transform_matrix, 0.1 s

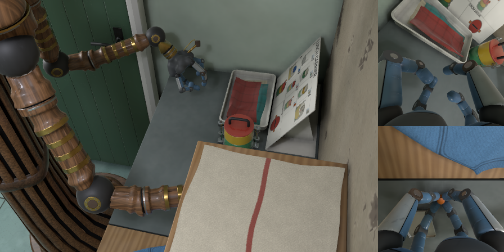R 581 -548 829, 0 0 -100, -26 97 0, 15, tips 0 -18 177, 18 0 176, 0 17 176, -17 0 176. L 651 114 906, 52 -42 -74, 53 -52 67, 28, tips 0 20 172, 34 0 132, 0 -27 179, -34 0 132. Base. Camera 323 -1169 2155, 13 65 -75, 96 -27 -6
right matrix: -0.965 -0.261 0.002 0.581 -0.261 0.965 0.002 -0.548 -0.002 0.001 -1.000 0.829; gripper: 0.015; thumb: 0.000 -0.018 0.177; index: 0.018 0.000 0.176; middle: 0.000 0.017 0.176; ring: -0.017 0.000 0.176
left matrix: 0.670 0.527 0.524 0.651 0.741 -0.524 -0.421 0.114 0.053 0.670 -0.741 0.906; gripper: 0.028; thumb: 0.000 0.020 0.172; index: 0.034 0.000 0.132; middle: 0.000 -0.027 0.179; ring: -0.034 0.000 0.132
base: 0.000 0.000 0.000

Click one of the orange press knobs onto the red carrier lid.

right matrix: -0.965 -0.261 0.002 0.581 -0.261 0.965 0.002 -0.548 -0.003 0.001 -1.000 0.829; gripper: 0.000; thumb: 0.000 -0.006 0.169; index: 0.000 0.000 0.164; middle: 0.000 0.000 0.165; ring: 0.000 0.000 0.165
left gripper: 0.027; thumb: 0.000 0.019 0.171; middle: 0.000 -0.027 0.180; ring: -0.035 0.000 0.132
